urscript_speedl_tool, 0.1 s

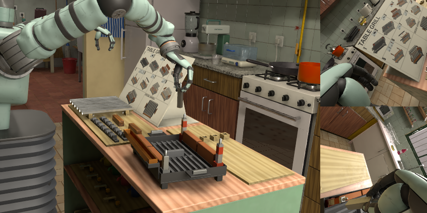R 77 261 1166, -10 97 -23, 81 -6 -58, 9, tips 13 30 104, 18 51 105, 4 51 106. L -255 223 1798, 0 100 -1, -100 0 -2, 40, tips 13 -13 104, 18 -65 105, 3 -66 105. Base. Camera 1340, 1 27 96, 100 -4 0

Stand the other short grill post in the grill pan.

speedl(in_tool([-0.209, -0.069, 0.033, 0.22, -0.01, 1.10]), a=5) # right
rq_move(255) # right
set_thumb([0.000, 0.000, 0.000]) # right
set_index([0.000, 0.000, 0.000]) # right
set_middle([0.000, 0.000, 0.000]) # right
speedl(in_tool([0.000, 0.000, 0.000, 0.00, 0.00, 0.00]), a=5) # left
rq_move(129) # left
set_thumb([0.000, 0.000, 0.000]) # left
set_index([0.000, 0.000, 0.000]) # left
set_middle([0.000, 0.000, 0.000]) # left
set_base([0.000, 0.000, 0.00])
